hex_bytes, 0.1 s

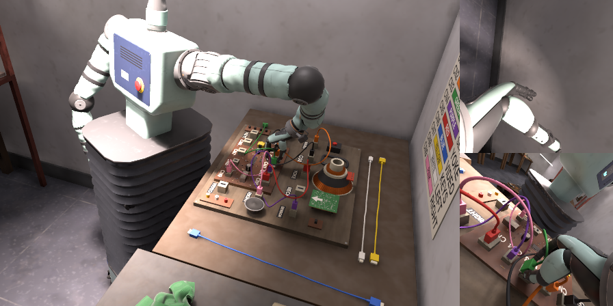R 181 747 1066, -1 99 -11, -93 3 36, 10, tips 13 23 105, 13 53 105, 5 37 54. L -397 967 1446, 70 -35 62, 19 -74 -64, 81, tips 13 10 103, 18 -89 104, 3 -90 105. Base. Camera 1613, 2 56 82, 100 -4 0

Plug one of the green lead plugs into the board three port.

7F38027BB800800800FFF800800800800800800800800800800800800800800800000800800800800800800800800800800800800
